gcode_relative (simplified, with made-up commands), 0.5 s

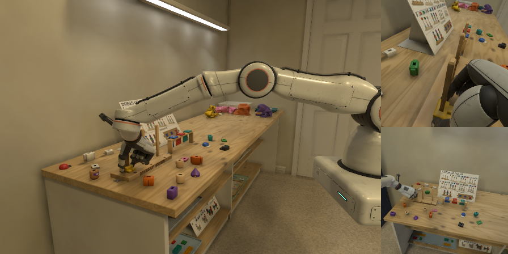R 872 -193 43, 41 -17 -90, -39 -92 -1, 21, tips 21 37 176, 22 95 178, 9 64 89, -14 61 80, -31 59 72. Base. Camera 526 732 415, 9 -97 -21, -100 -9 0

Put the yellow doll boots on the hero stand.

G91 G1 X0.1 Y-0.6 Z4.9 A0.0 B0.0 C0.0 S23.0
M100 (thumb) -1.3 -13.1 2.6
M100 (index) -1.4 13.1 2.9
